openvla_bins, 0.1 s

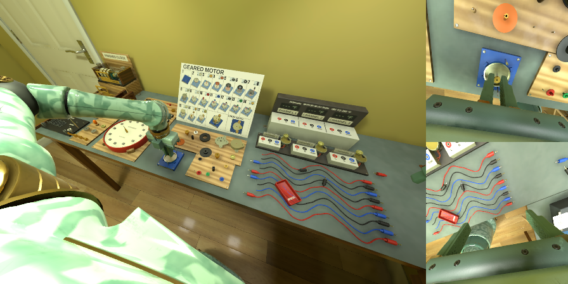R 526 103 306, 0 67 74, 87 37 -33, 110. L -189 47 608, 0 67 74, 94 25 -22, 13. Base. Camera 529, 0 -67 -74

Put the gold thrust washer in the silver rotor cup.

128 128 128 128 128 128 255 128 129 130 128 128 128 0 128 128 128
